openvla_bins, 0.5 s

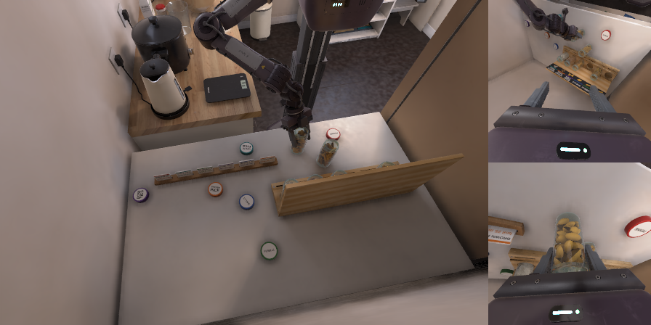R 229 -89 941, 30 79 54, 85 -48 23, 58. L 441 -445 600, -37 83 43, 84 10 53, 80. Base. Camera 862, -4 -49 -87

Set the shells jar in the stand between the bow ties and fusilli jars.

126 120 81 123 133 129 113 128 128 128 128 128 128 185 128 128 128
